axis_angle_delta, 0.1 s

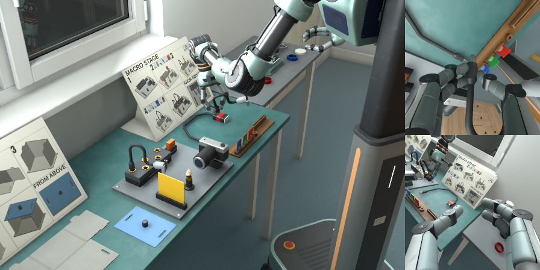R 432 -50 1036, 40 88 -24, 87 -29 41, 30, tips 0 -24 146, 12 23 146, -12 23 147. L 358 373 874, -28 -16 -95, -32 -91 25, 10, tips 0 14 145, 12 -14 146, -12 -13 146. Base. Camera -1023 1004 1744, 77 -32 -55, -38 -92 0

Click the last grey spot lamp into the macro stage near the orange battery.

right position: 0.0 0.0 0.0; rotation: 0.98 -0.03 -0.17 0.1; gripper: 3.0; thumb: 0.0 0.0 0.0; index: 0.0 0.0 0.0; middle: 0.0 0.0 0.0
left position: -1.0 5.2 -0.3; rotation: 0.44 -0.02 -0.90 13.3; gripper: 0.0; thumb: 0.0 -2.4 -1.3; index: 0.0 2.0 -0.9; middle: 0.0 1.8 -0.8
base: 0.0 0.0 0.0
